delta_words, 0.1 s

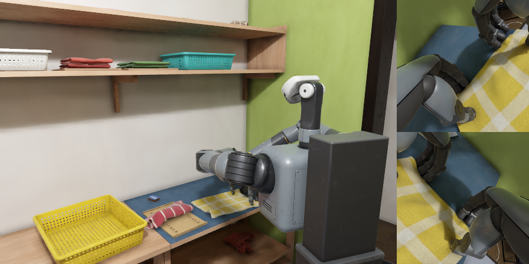R 282 646 1360, -2 100 -1, 69 2 72, 39, tips 17 18 123, 26 74 125, 6 73 125, -15 72 121. L 213 646 1477, -1 100 0, -97 -1 -24, 39, tips 16 -18 124, 26 -75 125, 6 -72 125, -15 -72 121. Base. Camera 663, 0 20 98, 100 2 0

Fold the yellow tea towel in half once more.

R left 2 down 4 near 2 tipaway 0 close 9t500504500i499493499m500495500r500494500 L left 5 down 5 tipaway 0 close 10t501494500i499506500m500505500r500505500 B500500500
